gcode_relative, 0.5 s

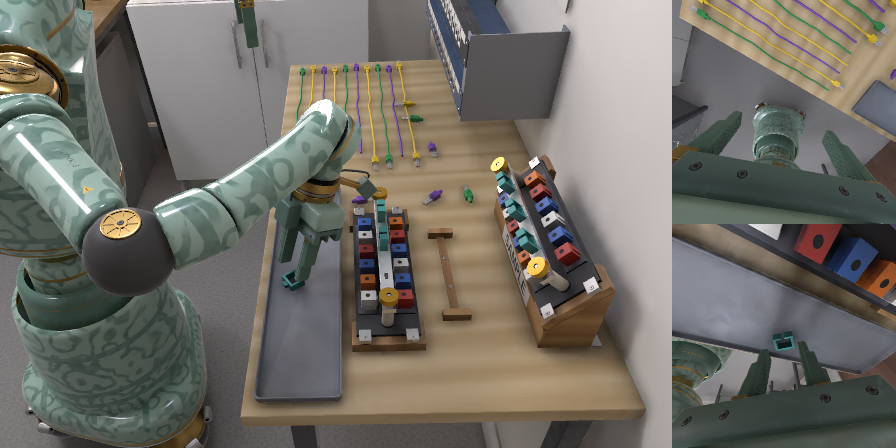R 431 -399 42, -33 -12 -94, 34 -94 0, 37. L 457 48 228, 0 0 -100, 0 -100 0, 110. Camera 360 -968 625, 18 72 -67, 96 -27 -4

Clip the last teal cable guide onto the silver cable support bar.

T1 G91 G1 X-0.1 Y-1.0 Z-20.1 A0.5 B0.0 C-0.4 S37.5
T2 G91 G1 X0.0 Y-0.1 Z0.0
